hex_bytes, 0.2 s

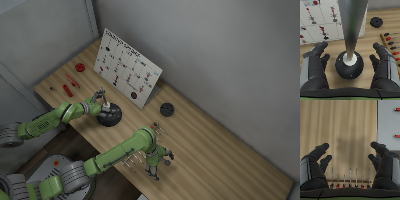R 137 972 114, 39 87 -31, -61 0 -79, 103, tips 18 -60 147, 18 59 147, -18 59 147, -18 -59 147. L -142 962 428, 58 65 49, 64 1 -77, 114, tips 18 65 148, 18 -64 148, -18 -65 148, -18 65 148. Base. Camera 1938, 7 90 43, 100 -8 0

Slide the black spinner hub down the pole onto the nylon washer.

8008008008008008002DD8008008008008008008008008008008008008008008008008008000008008217F98007E27F98007E67F880081D7F9800800800
